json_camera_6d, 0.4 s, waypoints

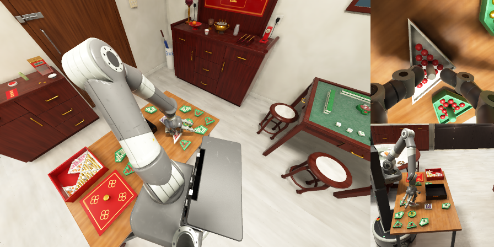R -64 63 904, 11 57 81, 97 -24 3, 21, tips 0 -23 176, 30 125 157, 0 21 178, -30 125 157. Base. Head -76 53. Camera 812, 0 -60 -80
{"arm": {"position": [-0.064, 0.063, 0.904], "rotation": [-0.212, -0.783, 0.585, 0.971, -0.238, 0.033], "gripper": 0.021, "thumb": [0.000, -0.023, 0.176], "index": [0.030, 0.125, 0.157], "middle": [0.000, 0.021, 0.178], "ring": [-0.030, 0.125, 0.157]}, "base": [0.000, 0.000, 0.000], "head": [-1.321, 0.929]}

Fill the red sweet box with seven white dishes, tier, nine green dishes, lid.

{"arm": {"position": [-0.064, 0.063, 0.903], "rotation": [-0.212, -0.783, 0.585, 0.971, -0.238, 0.033], "gripper": 0.004, "thumb": [0.000, -0.014, 0.176], "index": [0.030, 0.125, 0.157], "middle": [0.000, 0.012, 0.178], "ring": [-0.030, 0.125, 0.157]}, "base": [0.000, 0.000, 0.000], "head": [-1.321, 0.929]}
